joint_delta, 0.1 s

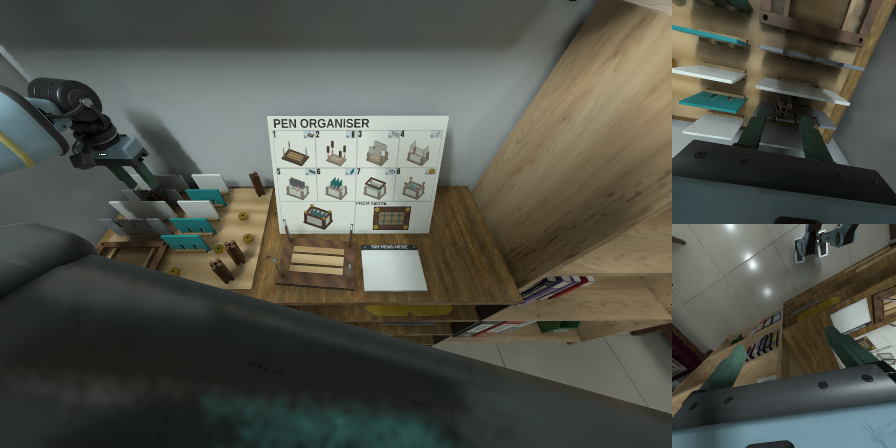R joints 17 120 29 130 -50 90 -132, 290 -321 359, 0 0 -100, 0 100 0, 110. L joints 96 78 -81 75 -92 87 -170, 438 617 127, -1 0 -100, -23 97 0, 46. Torso joints 472. Base. Head 15 53. Camera 141 19 543, 58 15 -80, 26 -97 0

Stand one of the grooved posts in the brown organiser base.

R500500500500500500500500 L492498498498501490499500 B500500500
